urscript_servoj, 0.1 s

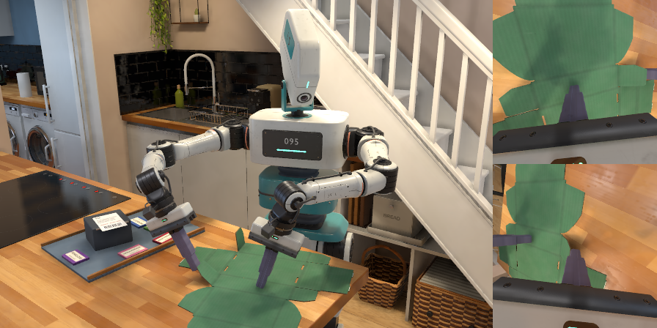R joints 86 34 -83 62 -71 80 -153, 591 -155 967, 0 46 -89, 0 -89 -46, 0. L joints 88 15 -86 59 98 -80 43, 585 33 946, 1 -29 -96, 0 -96 29, 0. Torso joints 372. Base. Camera 1602 373 1608, -90 -33 -30, -34 94 -2
servoj([1.5050, 0.5849, -1.4405, 1.0856, -1.2459, 1.4049, -2.6687]) # right
rq_move(255) # right
servoj([1.5291, 0.2610, -1.5009, 1.0276, 1.7157, -1.3949, 0.7470]) # left
rq_move(255) # left
set_torso([0.372])
set_base([0.000, 0.000, 0.0000])

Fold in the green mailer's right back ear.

servoj([1.5546, 0.5057, -1.4688, 1.0817, -1.2843, 1.4285, -2.5770]) # right
rq_move(254) # right
servoj([1.5179, 0.2554, -1.5036, 1.0237, 1.7158, -1.3846, 0.7457]) # left
set_base([0.000, 0.000, -0.0001])
